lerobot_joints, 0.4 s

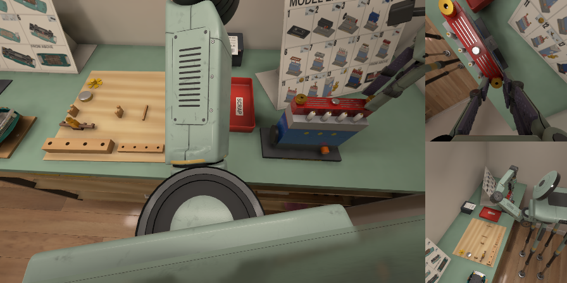R joints 1 121 67 103 54 102 -162, 408 -368 203, 0 0 -100, 74 -68 0, 28. Torso joints 558. Base. Head -8 61. Camera 221 -10 449, 48 -7 -88, -15 -99 0
{"j1.pos": 1.4, "j2.pos": 121.0, "j3.pos": 67.2, "j4.pos": 103.0, "j5.pos": 54.1, "j6.pos": 102.0, "j7.pos": -162.1, "grip.pos": 23, "t1.pos": 558.1, "forward.pos": 0.0, "left.pos": 0.0, "turn_left.pos": 0.0, "pan.pos": -8.3, "tilt.pos": 61.2}

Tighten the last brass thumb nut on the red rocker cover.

{"j1.pos": 1.3, "j2.pos": 121.0, "j3.pos": 67.2, "j4.pos": 103.0, "j5.pos": 54.1, "j6.pos": 102.0, "j7.pos": -162.1, "grip.pos": 0, "t1.pos": 558.1, "forward.pos": 0.0, "left.pos": 0.1, "turn_left.pos": 0.0, "pan.pos": -8.4, "tilt.pos": 61.2}
